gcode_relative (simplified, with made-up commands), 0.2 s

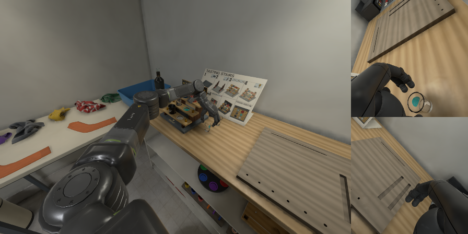R 400 -300 234, 8 2 -100, 96 26 9, 61, tips 14 9 124, 24 85 126, 6 85 125, -10 40 66, -21 39 60. L 587 327 65, 0 0 -100, -26 96 0, 48, tips 15 -15 124, 24 -78 125, 6 -78 125, -10 -40 66, -22 -39 59. Base. Head 46 34. Camera 76 63 512, 55 59 -59, 72 -70 -3

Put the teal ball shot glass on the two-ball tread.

T1 G91 G1 X0.0 Y0.0 Z0.0 A0.0 B0.0 C0.0 S61.7
T2 G91 G1 X-0.4 Y0.0 Z-10.2 A0.0 B0.0 C0.0 S48.4
